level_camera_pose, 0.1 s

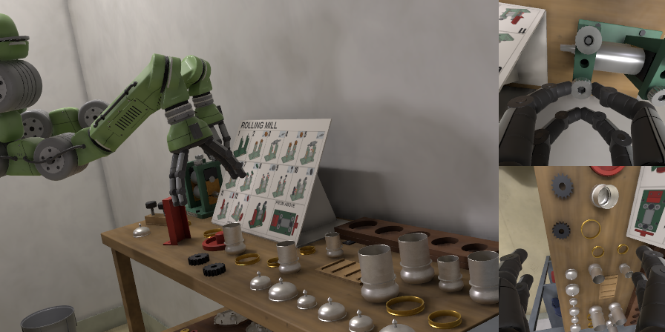R -130 246 1330, 20 98 -5, 84 -14 52, 126, tips 18 -74 147, 18 74 147, -18 74 147, -18 -74 147. L -139 256 1876, 9 99 6, -60 1 80, 16, tips 18 15 145, 18 -17 145, -18 -5 145, -18 4 146. Base. Camera 430, -3 16 99, 98 17 0
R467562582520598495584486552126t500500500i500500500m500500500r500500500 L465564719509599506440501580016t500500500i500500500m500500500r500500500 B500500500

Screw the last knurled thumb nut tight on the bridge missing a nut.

L466564717510599501487500599002t501469481i500544470m500542465r500457462
